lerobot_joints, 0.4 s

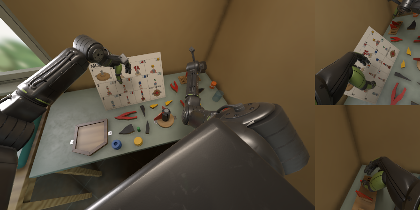R joints 28 14 40 70 -37 -51 90, 509 -665 119, 62 -28 -73, -35 -93 6, 22, tips 15 28 124, 24 65 125, 7 65 125, -10 40 66, -21 39 59. L joints 80 1 -75 71 65 -65 18, 537 -150 273, -1 0 -100, -62 78 0, 62, tips 15 -8 125, 24 -85 126, 7 -85 126, -10 -40 66, -22 -39 60. Torso joints 478. Base. Camera 83 -43 674, 46 -31 -83, -56 -83 0
{"right_j1.pos": 28.0, "right_j2.pos": 14.5, "right_j3.pos": 39.9, "right_j4.pos": 70.2, "right_j5.pos": -37.4, "right_j6.pos": -50.8, "right_j7.pos": 89.8, "right_grip.pos": 23, "right_thumb_x.pos": 15.2, "right_thumb_y.pos": 27.9, "right_thumb_z.pos": 124.0, "right_index_x.pos": 23.6, "right_index_y.pos": 65.4, "right_index_z.pos": 125.1, "right_middle_x.pos": 6.6, "right_middle_y.pos": 65.4, "right_middle_z.pos": 125.2, "right_ring_x.pos": -10.0, "right_ring_y.pos": 40.0, "right_ring_z.pos": 65.8, "right_little_x.pos": -21.2, "right_little_y.pos": 39.3, "right_little_z.pos": 59.3, "left_j1.pos": 79.6, "left_j2.pos": 0.6, "left_j3.pos": -75.1, "left_j4.pos": 71.0, "left_j5.pos": 64.6, "left_j6.pos": -64.8, "left_j7.pos": 17.7, "left_grip.pos": 65, "left_thumb_x.pos": 15.1, "left_thumb_y.pos": -8.2, "left_thumb_z.pos": 124.7, "left_index_x.pos": 24.1, "left_index_y.pos": -85.1, "left_index_z.pos": 125.7, "left_middle_x.pos": 6.7, "left_middle_y.pos": -85.2, "left_middle_z.pos": 125.7, "left_ring_x.pos": -9.7, "left_ring_y.pos": -40.2, "left_ring_z.pos": 65.8, "left_little_x.pos": -21.6, "left_little_y.pos": -38.7, "left_little_z.pos": 59.6, "t1.pos": 477.7, "forward.pos": 0.0, "left.pos": 0.0, "turn_left.pos": 0.0}

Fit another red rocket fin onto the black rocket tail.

{"right_j1.pos": 28.6, "right_j2.pos": 14.0, "right_j3.pos": 40.6, "right_j4.pos": 64.3, "right_j5.pos": -44.3, "right_j6.pos": -45.5, "right_j7.pos": 99.3, "right_grip.pos": 23, "right_thumb_x.pos": 15.2, "right_thumb_y.pos": 28.0, "right_thumb_z.pos": 123.9, "right_index_x.pos": 23.9, "right_index_y.pos": 65.7, "right_index_z.pos": 125.0, "right_middle_x.pos": 5.7, "right_middle_y.pos": 65.1, "right_middle_z.pos": 124.6, "right_ring_x.pos": -10.0, "right_ring_y.pos": 40.1, "right_ring_z.pos": 65.7, "right_little_x.pos": -21.0, "right_little_y.pos": 39.2, "right_little_z.pos": 59.4, "left_j1.pos": 79.6, "left_j2.pos": 0.6, "left_j3.pos": -75.1, "left_j4.pos": 71.1, "left_j5.pos": 64.6, "left_j6.pos": -64.8, "left_j7.pos": 17.7, "left_grip.pos": 65, "left_thumb_x.pos": 15.1, "left_thumb_y.pos": -8.3, "left_thumb_z.pos": 124.7, "left_index_x.pos": 24.1, "left_index_y.pos": -85.1, "left_index_z.pos": 125.8, "left_middle_x.pos": 6.6, "left_middle_y.pos": -86.1, "left_middle_z.pos": 125.7, "left_ring_x.pos": -9.7, "left_ring_y.pos": -40.2, "left_ring_z.pos": 65.6, "left_little_x.pos": -21.0, "left_little_y.pos": -38.7, "left_little_z.pos": 59.1, "t1.pos": 477.7, "forward.pos": 0.0, "left.pos": 0.0, "turn_left.pos": 0.0}
